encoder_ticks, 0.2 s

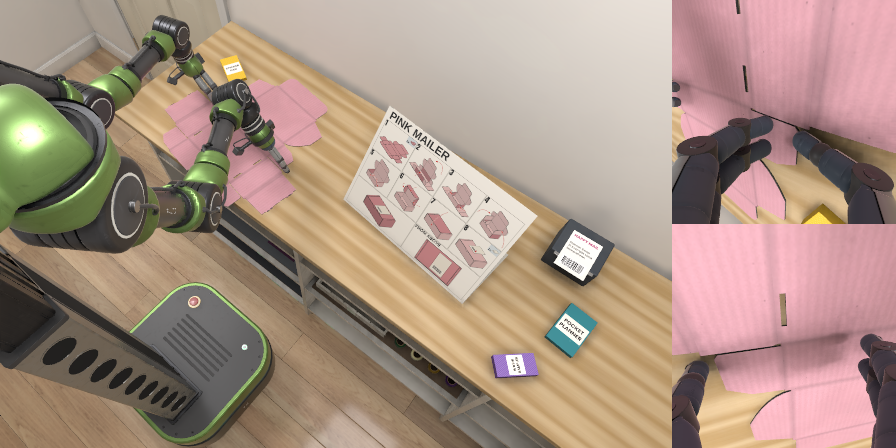R joints -34 24 65 -31 -101 -47, 563 30 25, 23 12 -97, 12 98 15, 126, tips 0 -76 145, 12 74 147, -12 74 147. L joints 17 23 64 -1 -78 -115, 604 300 24, 3 -58 -81, 20 80 -56, 17, tips 0 16 145, 12 -18 147, -12 -18 147. Torso joints 728. Base. Camera 57 -640 1117, 36 30 -88, 64 -77 0
1664,2316,2782,1697,903,1518,126,0,-76,145,12,74,147,-12,74,147,2238,2312,2779,2031,1166,744,17,0,16,145,12,-18,147,-12,-18,147,728,0,0,2048

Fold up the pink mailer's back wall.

1662,2288,2820,1688,914,1478,126,0,-75,146,12,74,147,-12,74,147,2235,2243,2875,2026,1133,788,21,0,20,146,12,-18,147,-12,-18,147,727,0,0,2048
